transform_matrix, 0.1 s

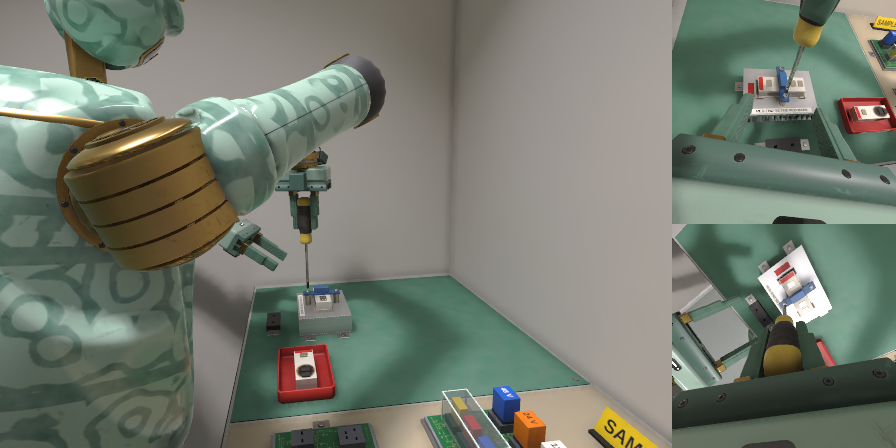R 485 109 225, 4 4 -100, 59 -81 0, 29. L 441 164 142, 55 -62 -56, -75 -67 0, 70. Base. Camera -21 -577 388, 64 74 -19, 75 -66 -3
right matrix: 0.806 0.590 0.044 0.485 0.589 -0.808 0.037 0.109 0.057 -0.004 -0.998 0.225; gripper: 0.029
left matrix: 0.376 -0.746 0.550 0.441 -0.416 -0.666 -0.619 0.164 0.828 0.004 -0.561 0.142; gripper: 0.070
base: 0.000 0.000 0.000

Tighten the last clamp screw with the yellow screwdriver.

right matrix: 0.421 0.907 0.021 0.485 0.905 -0.421 0.053 0.109 0.057 -0.003 -0.998 0.225; gripper: 0.000
left matrix: 0.376 -0.746 0.550 0.441 -0.416 -0.666 -0.619 0.164 0.828 0.003 -0.561 0.142
